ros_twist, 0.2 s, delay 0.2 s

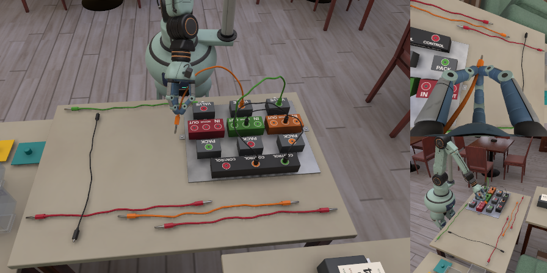R 446 42 204, 64 -3 -76, -14 -99 -8, 2, tips 0 -9 146, 6 3 145, -9 7 147. Base. Camera 1131 138 884, -65 -1 -76, -3 100 1

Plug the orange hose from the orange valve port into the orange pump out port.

twist: {linear: {x: -0.015, y: 0.065, z: 0.026}, angular: {x: 0.10, y: 0.08, z: 0.21}}
gripper: {position: 0.000}
thumb: {thumb_x: 0.000, thumb_y: 0.000, thumb_z: 0.000}
index: {index_x: 0.000, index_y: 0.000, index_z: 0.000}
middle: {middle_x: 0.000, middle_y: 0.000, middle_z: 0.000}
cmd_vel: {linear: {x: 0.000, y: 0.000}, angular: {z: 0.00}}
